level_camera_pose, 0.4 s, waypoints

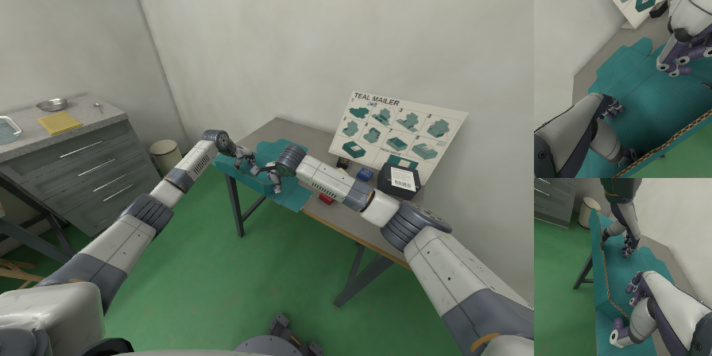R 22 505 497, 0 100 0, -31 0 95, 32, tips 16 15 107, 16 79 107, 6 44 75, -9 40 66, -21 39 60. L -98 524 617, 0 100 1, -67 1 -74, 78, tips 15 -1 124, 21 -92 126, 3 -95 125, -13 -92 122, -28 -93 108. Base. Head 6 44. Camera 1341, 0 69 73, 100 0 0
R505626374500600500469500595032t500500500i500500500m500500500r500500500l500500500 L476631404500600501433501426078t500500500i500500500m500500500r500500500l500500500 B500500500 E500500

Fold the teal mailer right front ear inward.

R496625382500600500446500584030t499502499r499500500 L475637404500600500433500426063t500489500i500504500m501503500l500500501
